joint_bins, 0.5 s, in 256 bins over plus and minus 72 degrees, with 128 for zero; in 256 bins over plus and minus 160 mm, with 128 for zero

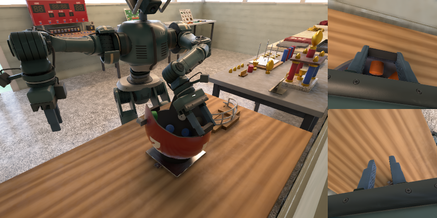R joints 114 60 -107 67 -81 98 -75, 503 -480 257, -1 -1 -100, -99 16 0, 28. L joints 92 -13 -97 47 -130 75 83, 661 -71 201, 71 18 -68, 26 -97 1, 53. Torso joints 321. Base. Camera 1020 -420 556, -75 41 -51, 48 88 0

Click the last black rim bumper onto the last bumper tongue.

129 129 128 130 128 128 129 65 131 129 129 130 129 131 127 100 128 128 128 128
